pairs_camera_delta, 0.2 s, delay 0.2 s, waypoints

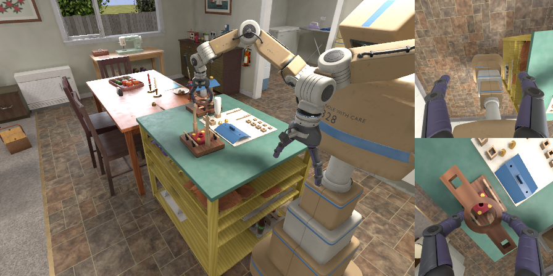R -29 -205 1245, 4 74 67, 99 5 -11, 63, tips 0 -42 146, 0 38 146. L 257 83 656, 2 85 53, -53 -44 72, 126, tips 0 75 146, 0 -74 147. Base. Camera 768, -2 -85 -53

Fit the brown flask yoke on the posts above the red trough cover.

R: position x=-10 y=+14 z=-8 rotation rx=-0.2 ry=+0.2 rz=+0.1 grip=-14 thumb thumb_x=+0 thumb_y=+30 thumb_z=-7 index index_x=+0 index_y=-42 index_z=-15 | L: position x=+0 y=-1 z=+0 rotation rx=+0.0 ry=-0.1 rz=+0.1 | base forward=+0 left=+0 turn_left=+0.0
